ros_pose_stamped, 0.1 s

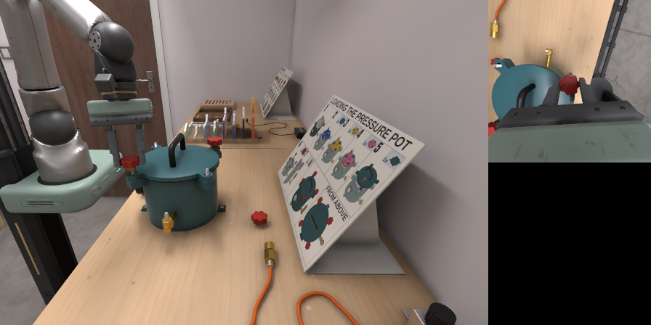R 379 -259 178, 7 -23 -97, -95 -30 0, 37. Base. Camera 619 -741 396, 0 91 -42, 100 1 1
pose: {position: {x: 0.3789, y: -0.2589, z: 0.1775}, orientation: {x: 0.802, y: -0.585, z: 0.096, w: 0.072}}
gripper: {position: 0.0368}
base: {forward: 0.0000, left: 0.0000, turn_left: 0.000}

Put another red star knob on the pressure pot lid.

pose: {position: {x: 0.3789, y: -0.2588, z: 0.1725}, orientation: {x: 0.801, y: -0.585, z: 0.098, w: 0.076}}
gripper: {position: 0.0269}
